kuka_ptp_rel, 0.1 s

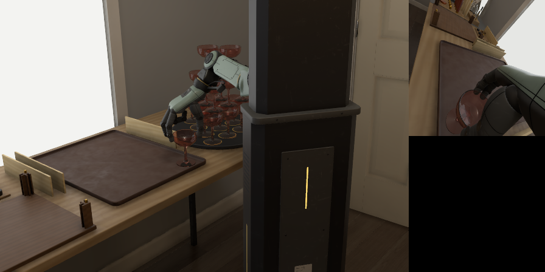R joints -11 -3 95 36 -85 -80, 413 189 891, 0 0 -100, 0 100 0, 75, tips 20 8 149, 31 103 150, 8 102 150, -13 49 75. Torso joints 839. Camera -1223 453 1509, 92 -19 -35, -21 -98 -3

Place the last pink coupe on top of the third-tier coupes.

PTP_REL {A1 0.13, A2 -0.13, A3 1.73, A4 0.17, A5 -1.22, A6 1.07}
GRIP(60.5)
SET_ring({ring_x 0.0, ring_y 0.5, ring_z -1.0})
